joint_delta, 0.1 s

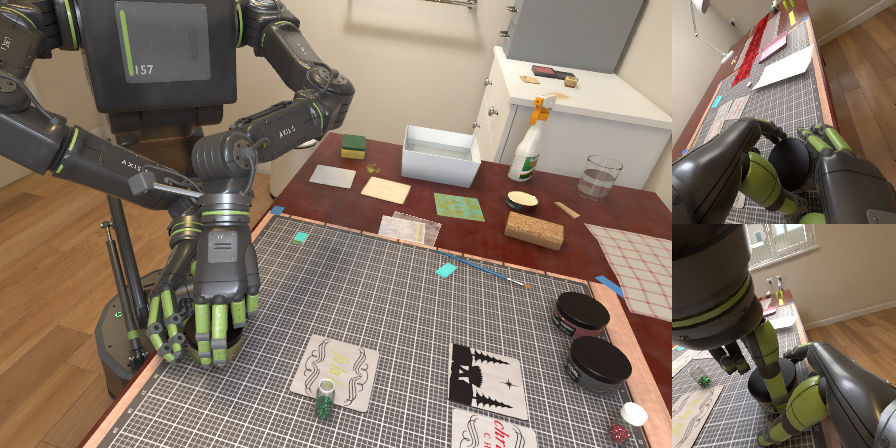R joints 83 14 -122 93 15 -90 -172, 597 -80 21, 78 27 -56, 41 -90 13, 96, tips 16 -12 123, 24 105 124, 6 107 126, -10 40 66, -22 39 60. L joints 75 3 -82 63 48 -61 44, 612 -77 40, 1 1 -100, -93 37 0, 88, tips 15 5 124, 24 -98 126, 7 -99 125, -10 -41 66, -21 -39 60. Torso joints 324. Camera 1027 -186 479, -70 47 -54, 50 86 10

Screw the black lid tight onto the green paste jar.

R500500499499500500500500t498501500i500500500m500500500r500500500l500500499 L501501501501504500494501t500500500i500500500m500500500r500500500l500500500
